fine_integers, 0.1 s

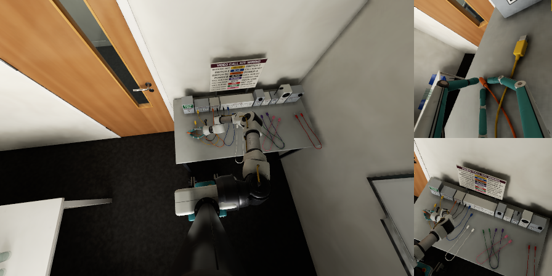R 558 71 18, 20 84 -50, -12 -48 -87, 24, tips 0 -18 199, 16 9 199, -16 9 200. Base. Camera 34 -14 1203, 36 -4 -93, -13 -99 0
55821,7071,1766,-20777,2490,-1409,2377,0,-1791,19946,1596,915,19950,-1628,889,19987,0,0,0

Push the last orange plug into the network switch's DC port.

55820,7002,1501,-20791,2484,-1410,1828,0,-1391,19946,1296,765,19950,-1228,689,19987,0,-10,1
